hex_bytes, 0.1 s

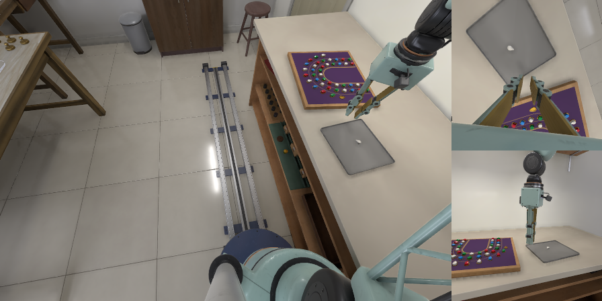R 516 550 475, 0 100 2, -89 -1 45, 22. Base. Camera 625, 0 88 47, 100 0 0

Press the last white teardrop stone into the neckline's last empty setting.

8C979682280380165BE00800800800
